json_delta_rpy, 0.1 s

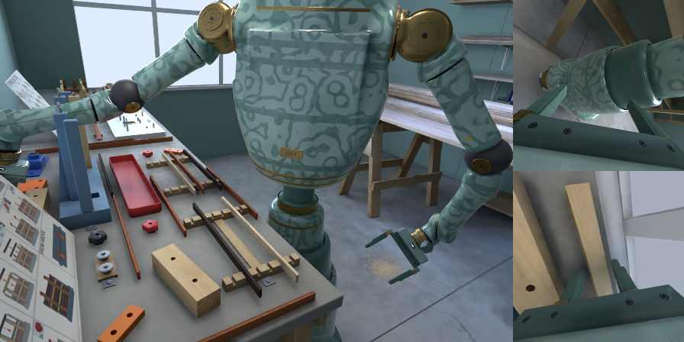R 427 -704 831, 26 -21 -94, 73 -60 33, 48. L -7 276 628, 30 -72 -62, -45 -68 58, 110. Base. Camera 873 163 1258, -87 -30 -39, -35 94 4

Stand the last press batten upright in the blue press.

{"right": {"position": {"x": -0.5, "y": 0.7, "z": -2.3}}}
